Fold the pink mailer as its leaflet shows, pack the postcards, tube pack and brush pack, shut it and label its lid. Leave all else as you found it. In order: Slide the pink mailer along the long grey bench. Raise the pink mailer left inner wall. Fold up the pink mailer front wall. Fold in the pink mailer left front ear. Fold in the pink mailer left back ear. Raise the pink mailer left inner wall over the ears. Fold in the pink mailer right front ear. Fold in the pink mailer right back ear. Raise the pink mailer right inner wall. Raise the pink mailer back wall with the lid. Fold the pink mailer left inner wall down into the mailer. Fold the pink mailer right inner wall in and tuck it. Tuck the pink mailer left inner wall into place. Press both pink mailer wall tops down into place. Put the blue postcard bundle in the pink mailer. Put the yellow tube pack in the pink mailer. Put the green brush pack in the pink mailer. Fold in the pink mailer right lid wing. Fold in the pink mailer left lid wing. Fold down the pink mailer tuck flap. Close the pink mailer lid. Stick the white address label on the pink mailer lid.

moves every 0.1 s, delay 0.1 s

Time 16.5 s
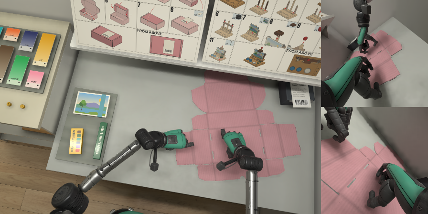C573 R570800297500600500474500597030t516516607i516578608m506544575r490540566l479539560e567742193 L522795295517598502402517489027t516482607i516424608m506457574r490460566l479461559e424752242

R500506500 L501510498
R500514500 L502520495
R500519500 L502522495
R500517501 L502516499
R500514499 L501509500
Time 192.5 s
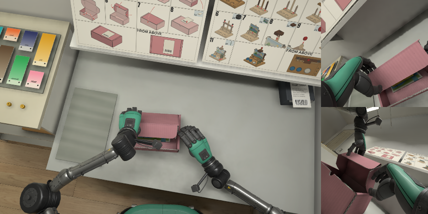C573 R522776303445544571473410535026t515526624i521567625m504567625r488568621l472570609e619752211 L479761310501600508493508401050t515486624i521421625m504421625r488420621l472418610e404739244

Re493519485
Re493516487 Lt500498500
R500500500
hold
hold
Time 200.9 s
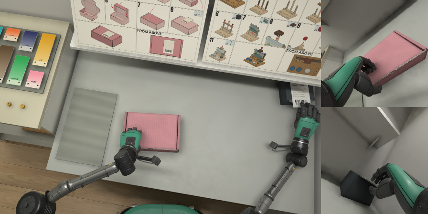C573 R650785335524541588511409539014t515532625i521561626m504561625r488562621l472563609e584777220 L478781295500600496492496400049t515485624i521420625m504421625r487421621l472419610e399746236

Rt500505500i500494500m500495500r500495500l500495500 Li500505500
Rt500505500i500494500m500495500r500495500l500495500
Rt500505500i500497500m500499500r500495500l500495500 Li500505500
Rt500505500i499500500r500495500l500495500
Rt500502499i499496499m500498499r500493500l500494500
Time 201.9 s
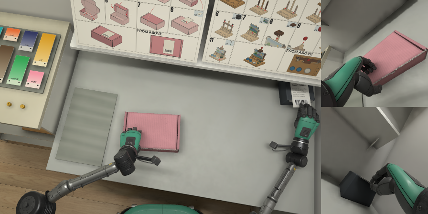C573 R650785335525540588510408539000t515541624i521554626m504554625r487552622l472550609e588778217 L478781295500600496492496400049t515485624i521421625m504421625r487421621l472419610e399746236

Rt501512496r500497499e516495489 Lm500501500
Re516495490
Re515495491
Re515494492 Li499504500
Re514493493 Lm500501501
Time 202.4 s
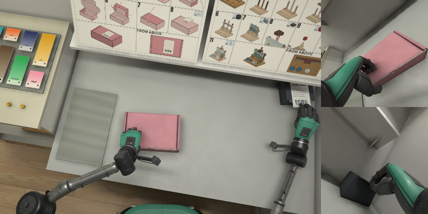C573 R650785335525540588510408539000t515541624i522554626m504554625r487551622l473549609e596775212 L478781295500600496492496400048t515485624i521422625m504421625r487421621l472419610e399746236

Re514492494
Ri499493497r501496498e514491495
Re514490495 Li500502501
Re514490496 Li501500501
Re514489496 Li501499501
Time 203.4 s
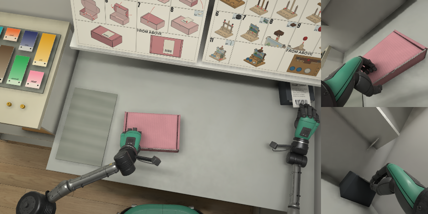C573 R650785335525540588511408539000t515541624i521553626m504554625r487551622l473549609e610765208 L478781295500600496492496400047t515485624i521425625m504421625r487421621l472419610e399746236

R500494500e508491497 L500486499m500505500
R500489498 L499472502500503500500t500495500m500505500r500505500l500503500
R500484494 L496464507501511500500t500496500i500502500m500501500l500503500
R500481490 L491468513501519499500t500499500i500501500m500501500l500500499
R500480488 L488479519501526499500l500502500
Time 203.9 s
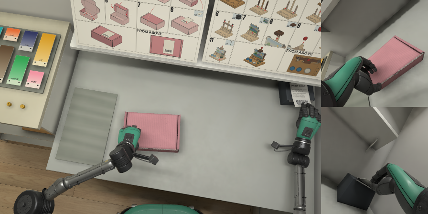C573 R650780333525541588511409539000t515542624i521553626m504554626r488549621l473549609e615761205 L477770296499600496482496402037t515479624i521428625m504427625r487427621l472424610e398742238

R499482483 L487489523501531499500i500499500
R500484473t501509496m500496498r500501500 L487493525501532498500
R500480464502500500500 L487494524502532498500e497493499
R499473462504500499500 L487494523502532498500
R490469467506500498500 L488495520502530499500
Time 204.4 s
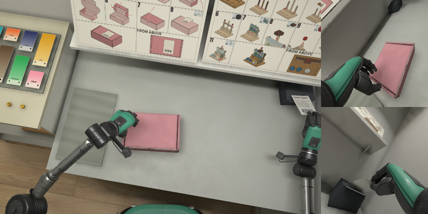C573 R650770320525540588511408538000t515542624i521553626m504554625r488549621l473549609e618760190 L470765308499600498434498425037t515479624i521427626m504427625r487427621l472425610e394738236

R474473475507500498500e490511471 L491496516502524499500
R458481483507500498500e478525478 L494498511502516499500
R448491490e466536487 L497499506
R443498495502501500500e457541494
R441500497e452539499
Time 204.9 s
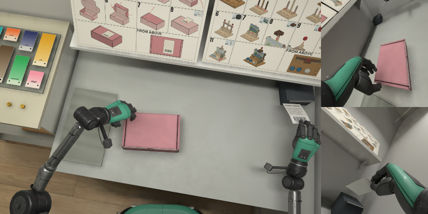C573 R631760310526531591508405530000t515542624i521553626m504554625r488549621l473549609e610769176 L467763315500600500414500448037t515479624i521427626m504427625r487427621l472425610e397737239

R441501498501500499500e450534500
R441500498501500499500e452527500
R441500497e458519499
R441501497e464514498
R442501497501500499500
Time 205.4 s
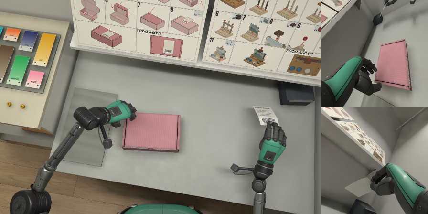C573 R601760309527530592509405529000t515542624i521553626m504553625r488549621l473549609e585785176 L467763315500600500415500448037t515479624i521427626m504427625r487427621l472425610e397737239

R442501497
R442500498e485503500
R442501498501500500500e496501504
R442501497501501500500e498501507
R442502497e494503510
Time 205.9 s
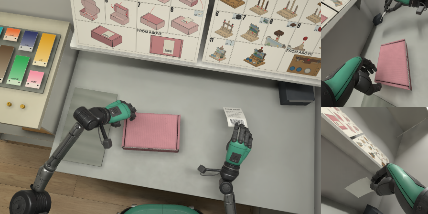C573 R570760307528528592508404527000t515542624i521553626m504553625r488549621l473549609e574788176 L467763315500600500415500448037t515479624i521427626m504427625r487427621l472425610e397737239

R442501498e493503514
R442502498e496503520
R442501497501500500500e498502525
R442502497e493502527
R442501497e490501531
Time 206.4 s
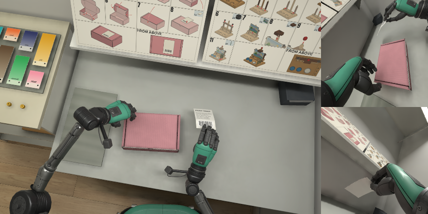C573 R540761306530527592509404526000t515542624i521553626m504553625r488549621l473549609e571790184 L467764315500600500415500448037t515479624i521427626m504427625r487427621l472425610e397737239

R441501497500500500500e489499536
R442501497500500499500e482498535
R442501497500500499500e469498525
R444503497e461498515
R447506496499500501500e464496515
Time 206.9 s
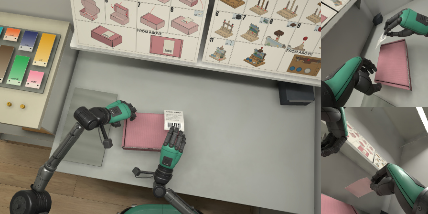C573 R510762304531526591508404525000t515542624i521553626m504553625r488549621l473549609e561790200 L467764315500600500415500448037t515479624i521427626m504427625r487427621l472425610e397737239

R458513494497500502500e479495518 L500500499
R477520493494500502500e495496515
R493523492490500503500e501499501
R500520492486499504500e500502492
R500516492483499506500e499502494
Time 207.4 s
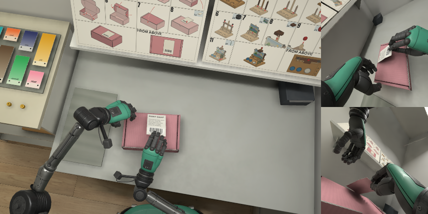C573 R496771301530537588512407535000t515542624i521553626m504553625r488549621l473549609e552788207 L467764315500600500415500448037t515479624i521427626m504427625r487427621l472425610e397737239

R500514496482500506500e498501498
R500511499483500506500e498498504
R501508500486500505500t502509497m500496498r500501500e499498506
R501504500490500503500e499499504
R500502500
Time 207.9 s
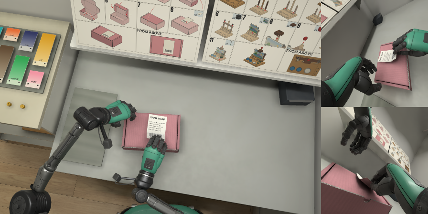C573 R495778299525562574520422559000t515542624i521553626m504553625r488550621l473549609e551788206 L467764315500600500415500448037t515479624i521427626m504427625r487427621l472425610e397737239

hold
hold
hold
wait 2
L500499499
hold
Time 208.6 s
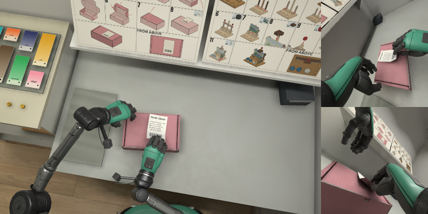C573 R495778299525564573520423561000t515541624i521553626m504553625r488550621l473549609e550788207 L467764315500600500415500448037t515479624i521427626m504427625r487427621l472425610e397737239

hold
Rt501509497i500494498m500498499r500499499
hold
L501500500499501500500
R501500498500498500500 L513502500499505500500
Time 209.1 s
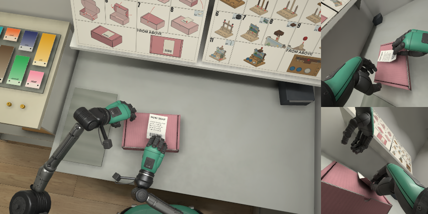C573 R495778299525564573520423561000t515541624i522553626m504553625r488550620l473549609e550788207 L467763314500600500415500448037t515479624i521427626m504427625r487427621l472425610e397737239

R502500496500496500500 L529504500500509500500
R503500495500494500500 L546507499500514500500
R503500496500494500500 L556509500500518500500
R502500497 L557516500500518500500e538505524
L551525500501516500500
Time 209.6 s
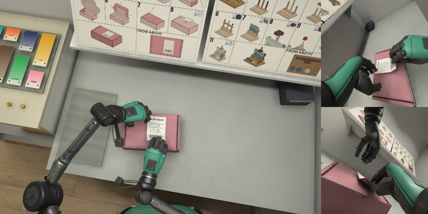C573 R496778297519564574516423562000t515541624i522553626m504553625r488550620l473549609e555789205 L484766314500600499406500465037t515479624i521427626m504427625r487427621l472425610e408740247

L532531499501510500500
L512534499
L500526500
Rt500507498i499496499 L499516500
Rt500503499i500499500m500499500 L500506500
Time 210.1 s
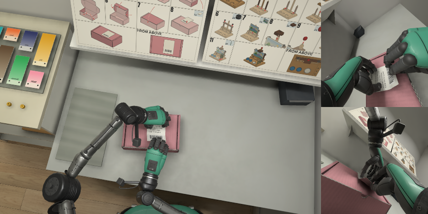C573 R496778297519564574515423562000t516541624i522552626m504553625r488550620l473549609e556789205 L498781314500600500402500480037t515479624i521427626m504427625r487427621l472425610e418745251

R501499500t500501500i500501500m500501500r500500499
Rt500500499i500502500m500502500r500501500l500502500 L499505500t499499500
Rt499499499i500503500m500503500r500502500l500503500
Rt499498499i500504500m500503500r500503501l500503500 Lt499498500
Rt498496500i500507500m500505500r500507501l500505500
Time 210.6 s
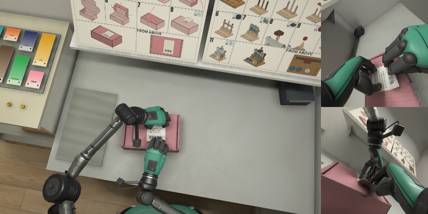C573 R496779297519564574515423562001t517538624i522554626m504555625r488551620l473551609e556789205 L498781314500600500402500480038t516480624i521427625m504427625r487427621l472425610e419745251

Rt497492500i500508500m500506500r500510501l498512500
Rt497492500m500505500l499512500 Lt498497500
Rt497493500r500505501 Li500501500
R501499498t497496500i499501500
R505496489
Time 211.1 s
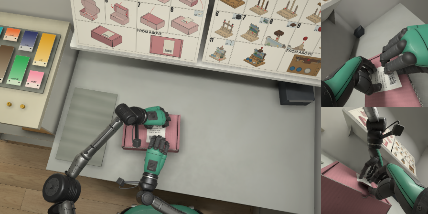C573 R496779297519564574515423562018t517529624i522562626m504562625r488561621l472563609e556789205 L498781314500600501402500480038t516480625i521427625m504428625r487427621l472425610e418745251

R510494477498499500500t496500499 Lt498497499
R511494467494494501500
R511497464489490502500t499499500i500503500m500504501r500504500l500503500 Lm499499501
R510505467487489502500i500504500m500505501r500505500l500505500 Li500499500
R509512471487489502500t502499500i500504500m500504500e527499480 Lt501501500
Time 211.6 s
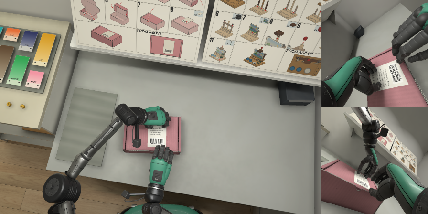C573 R500777287514568572513427567020t513527624i521563626m504562625r488563622l472565609e563790197 L498781314500600501402500480034t514477624i521428625m504428625r487427621l472425610e418745251

R505529482491492501500
R502542496t501500500 Lt501502500
R501535507 Lt501502501m500498502
R501515512
R500503514 Lt501502501
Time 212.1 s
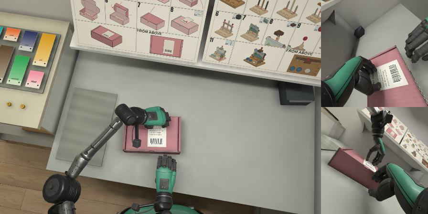C573 R502791278504579562505438579026t515526624i521567626m504567625r488568622l472570609e573790190 L498781314501600501402501480035t514478624i521428625m504428625r487427621l472425610e418745251

R500500513 L498505499499500501500
R501500510m500502501 L498505495m500497501
Rm500505502 L498505491
Rm500507502 L498505486m501497501
Rm500508503 L498504482
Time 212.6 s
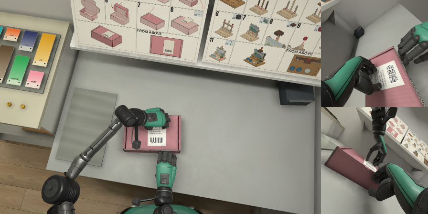C573 R503792282504578562505438578024t515526624i521567626m504562624r488568622l472570609e572790192 L498781312500600501402501480037t515479625i521427625m503427625r487427621l472425610e417746250

Rm500509503 L498504480
Rm500509503 L498504479
Rm500509502 L497504479m501499501
L497504479t501500499
Rm500508501 L498503483
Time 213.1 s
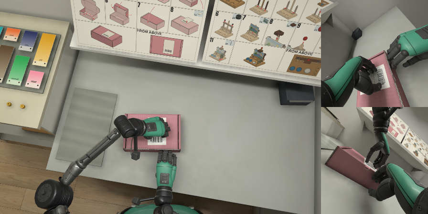C573 R503792282504578562505438578025t515526624i521567626m504565625r488568622l472570609e572790192 L498781304500600501402501480038t515480625i521427625m504426625r487427621l472425610e411747246

R500500500t500498500i500502500m500510501r500502500l500502500 L498501487t500502499i500498500m500497501r500498500l500498500
R503499492t500493500i500507500m501516500r500508500l500508500 L498483493t499507500i500492500m500491501r500492500l500492500e495491501
R506499482t500493500i500507500m501515500 L494462499499498500500t499512500i500487500m500483500r500487500l500487500e494483505
R513499477m500507500 L477456506502489498500t500515500i500485500m500484499r500485500l501486498
R519499478m500496500 L457467509503480496500t500511500m500492499
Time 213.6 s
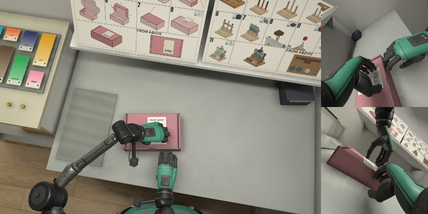C573 R503792280504579562505438578038t515522624i521572626m504579626r488573622l472575609e574789190 L496777298500600500402500480048t515484624i521422625m504420626r487422622l472419610e407744245

R522497482t500499500m499493500 L442477511504475494500
R523497486m500494499 L437483512505472494500l499496499
R521498490 L436486512505471494500
R516499493 L437487512505471494500
R508499496 L437487512505472494500
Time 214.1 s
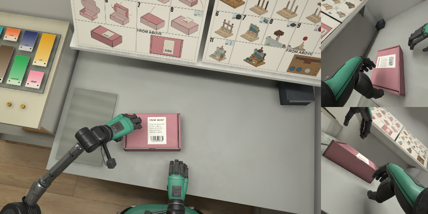C573 R515791270504579562505438579042t515519624i521575626m504576625r488575622l472578609e587786182 L468762304508599510421513440073t515497624i521410625m504409625r487409621l473409608e388737227

L438487512505472494500
R500500500 L448489510504477495500
L462492508503483496500
L480496504502490498500
L493498502
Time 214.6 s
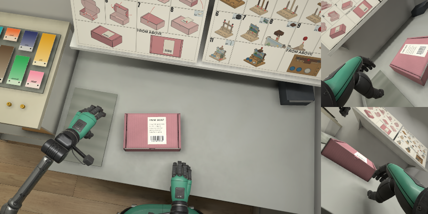C573 R517791269504579562505438579041t515519624i521575626m504576625r488575622l472578609e589785181 L442756310512597521453524415073t515497624i521410625m504409625r487409621l472408608e378727209

hold
L500500500
hold
hold
hold
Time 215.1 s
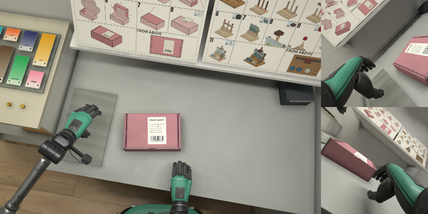C573 R517791269504579562505438579041t515519624i521575626m504576625r488575622l472578609e589785181 L438756311511597523458526413073t515497624i521410625m504409625r487409621l472408608e377726207

hold
hold
hold
hold
hold
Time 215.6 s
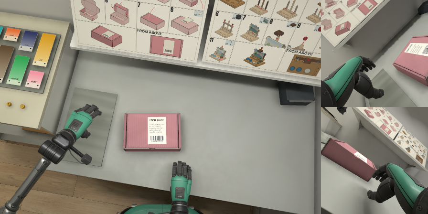C573 R517791269504579562505438579041t515519624i521575626m504576625r488575622l472578609e589785181 L438756310511597523458526413073t515497624i521410625m504409625r487409621l472408608e377726207

done
